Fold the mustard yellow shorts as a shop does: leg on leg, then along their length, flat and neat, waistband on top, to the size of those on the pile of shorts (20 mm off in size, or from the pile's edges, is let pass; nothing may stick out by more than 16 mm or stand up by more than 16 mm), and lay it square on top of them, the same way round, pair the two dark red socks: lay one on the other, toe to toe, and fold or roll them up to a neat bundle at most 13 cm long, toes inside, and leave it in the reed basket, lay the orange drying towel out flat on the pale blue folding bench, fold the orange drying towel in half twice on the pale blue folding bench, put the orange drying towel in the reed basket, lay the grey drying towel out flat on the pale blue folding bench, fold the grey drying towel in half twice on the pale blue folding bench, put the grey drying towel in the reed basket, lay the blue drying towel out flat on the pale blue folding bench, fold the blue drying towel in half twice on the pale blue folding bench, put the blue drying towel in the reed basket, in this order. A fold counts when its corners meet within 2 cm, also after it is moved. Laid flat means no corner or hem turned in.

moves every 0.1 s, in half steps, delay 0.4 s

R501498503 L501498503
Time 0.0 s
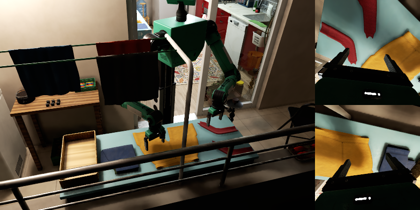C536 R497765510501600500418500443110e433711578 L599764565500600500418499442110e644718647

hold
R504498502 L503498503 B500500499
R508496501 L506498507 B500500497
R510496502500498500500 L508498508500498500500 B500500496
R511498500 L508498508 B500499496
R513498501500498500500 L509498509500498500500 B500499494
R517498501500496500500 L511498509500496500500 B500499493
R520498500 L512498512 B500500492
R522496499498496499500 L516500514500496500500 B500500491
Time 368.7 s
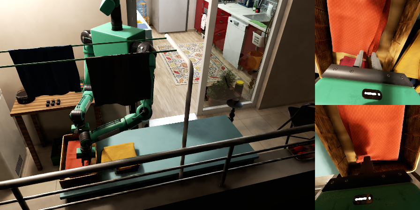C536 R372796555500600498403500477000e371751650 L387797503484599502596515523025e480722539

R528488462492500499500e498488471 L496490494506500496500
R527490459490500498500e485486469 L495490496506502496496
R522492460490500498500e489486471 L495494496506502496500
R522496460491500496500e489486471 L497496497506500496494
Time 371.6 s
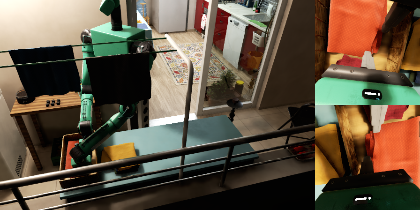C536 R392802520507595470403500477000e370740629 L386802499492593535597499523000e454715539

hold
R499500502
R499502502
hold
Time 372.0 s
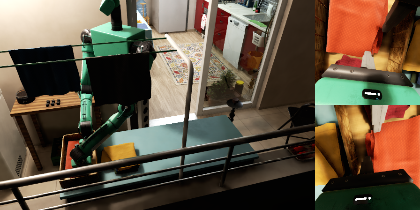C536 R392802520507595470403500477000e370740629 L386802499492593535597500523000e453715539

R500502504
R500502504
R499502502
hold
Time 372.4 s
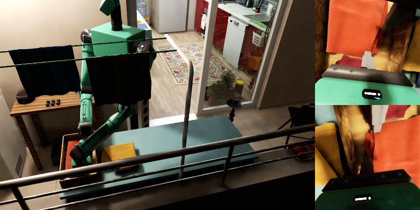C536 R392803520507595470403500477000e370740628 L386802499492593535597500523000e453715539

R499498502
R501500503
hold
hold
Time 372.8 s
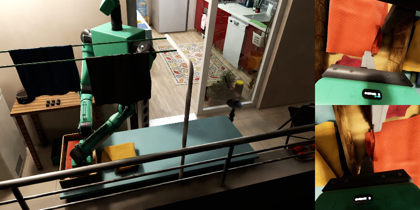C536 R392804520507595470403500477000e370740628 L386802499492593535597500523000e453715539

R498498504
hold
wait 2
R499500502
L500498504
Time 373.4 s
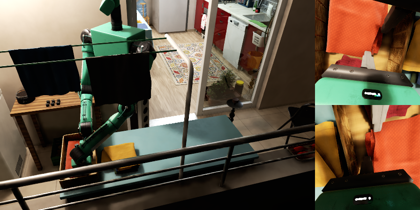C536 R392804520507595470403500477000e370740628 L386802499492593535597500523000e453715539

R499500502
L501500503
L501500503
R499502502
L501500503
R500502504
hold
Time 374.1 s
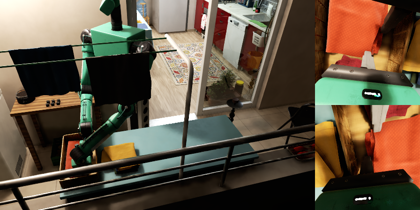C536 R392804520507595470403500477000e370740628 L386802499492593535597500523000e453715539

L501498503
hold
L500498504
hold
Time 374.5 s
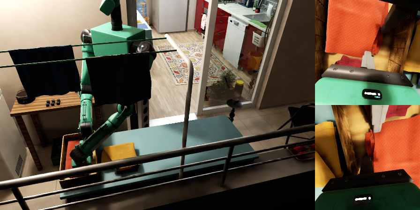C536 R392804520507595470403500477000e370740628 L386803499492593535597500523000e452715539

hold
hold
L501500503
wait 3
L502498505
L505498504
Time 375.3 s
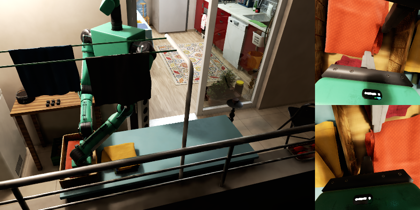C536 R392804520506595469403499477000e370740628 L386803499492593535597500523000e451715540

L508500506
L510498507
L512498508
L512500508
L510500507
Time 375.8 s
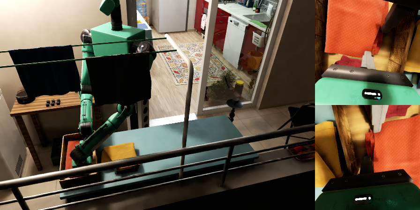C536 R392804520507595469403499477000e370740628 L386803499492593535597500523000e453715539

L510500507
L510498507
L508500506
L505500504
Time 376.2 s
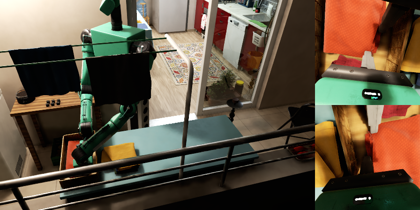C536 R392804520507595469403499477000e370740628 L388803499492593535597500523000e456716539

hold
hold
R498490504503500499500 L503492503496500498500
R497478507506500501500 L503484503494500499500
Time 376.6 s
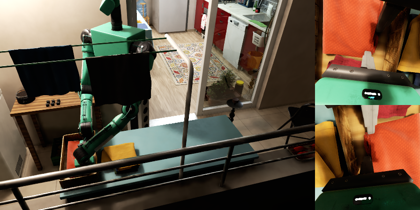C536 R392804520507595469403499477000e370740628 L390803500492593535597500523000e459717539

R492466512508498501500 L503480503490500498500
R487460518510498502500 L504478506486500496500
R481464529510500502500 L505480509486500498500
R477472538510500502500 L509486510487500499500
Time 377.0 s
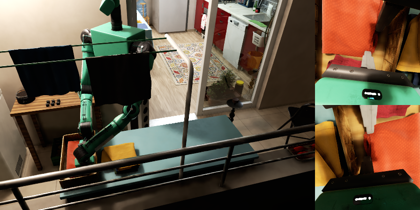C536 R392803520507595471403500477000e370740628 L390803500493594533597500523000e461718539

R477478542510500502500 L510490513488500497500
R474480543508500501500 L510492513491500496500
R474484543508500501500 L510492513490500498500
R473488545508500501500 L508494512490500498500
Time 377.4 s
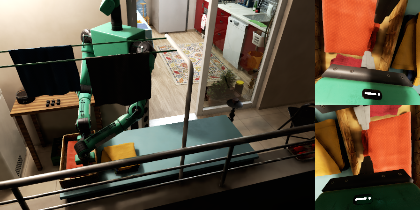C536 R389796525505597478403500477000e367740629 L391799501494597524597500523000e469719537

R475494546508500501500 L506496511490500498500
R474500548510500502500 L505498509490500498500
R475504546510500502500 L505500509492500499500
R475508546508500501500 L503502508492500499500
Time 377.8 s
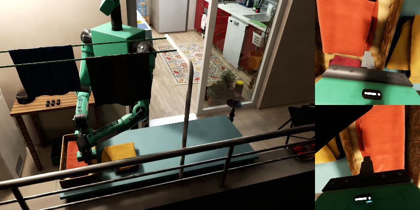C536 R382792535504599485403500477000e362743635 L393797503496599515597500523000e476720537

R475510546507500503500 L503504508493500497500
R476510544507500503500 L501504507493500497500
R476514544508500501500 L501506507492500499500
R477520542508500501500 L503508508492500499500
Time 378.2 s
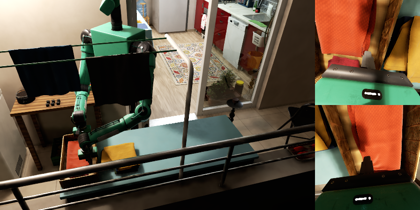C536 R378792544503600491403501477000e359745640 L395798505497600510597500523000e478720538

R483528529508500501500 L502512505492500499500
R489538519506500501500 L501516503494500499500
R496532509 L502514501
R498520504 L502508501
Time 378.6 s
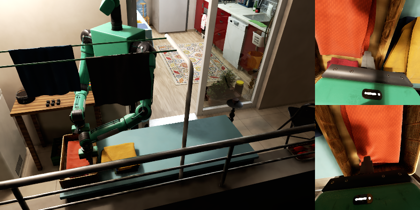C536 R372796553501600497403500477000e355747647 L395799506499600504597500523000e479721538

hold
hold
R501498503
L499498502
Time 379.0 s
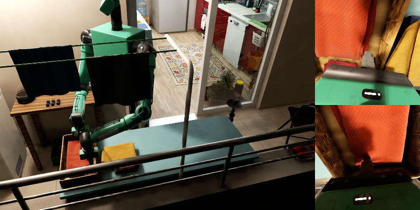C536 R370803556501600500403501477000e355747649 L395803506500600500597500523000e479722539

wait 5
L499498502
L499500502
L499502502
hold
L501502503
L501502503
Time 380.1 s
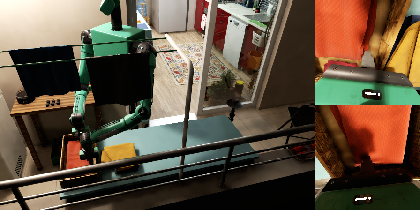C536 R370803556501600500403501477000e355747649 L395803506499600500597500523000e479723539

L499502502
hold
hold
R500498500 L501502503
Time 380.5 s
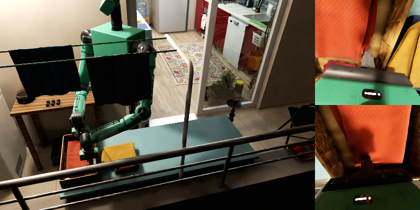C536 R370803556501600500403501477000e355747649 L395804506499600500597500523000e479723540

hold
hold
hold
hold
R501500503
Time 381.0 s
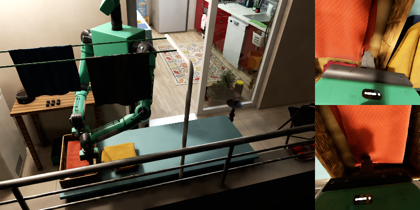C536 R370803556501600500403501477000e355747649 L395804506499600500597501523000e479723540

hold
hold
R499500502
hold
R499500502
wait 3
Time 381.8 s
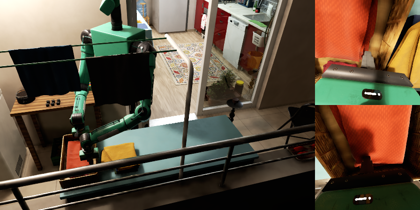C536 R370804556501600500403501477000e355747649 L395804506499600500597501523000e479723540

R501500503
R501502503
R499504502
R498502504
R499498508
R498498510
R498500510
